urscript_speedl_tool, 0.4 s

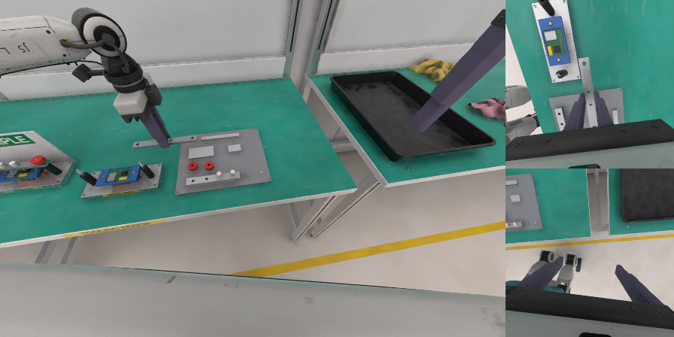R 317 157 198, 0 100 0, 100 0 -6, 128. L -263 357 365, 1 100 1, -16 -1 99, 21. Base. Camera 443, 0 81 59, 100 0 0

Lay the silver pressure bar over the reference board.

speedl(in_tool([0.000, 0.000, 0.000, 0.00, 0.00, 0.00]), a=5) # right
rq_move(0) # right
speedl(in_tool([0.196, -0.094, -0.037, 0.00, 0.00, 0.00]), a=5) # left
rq_move(255) # left
set_base([0.000, 0.000, 0.000])
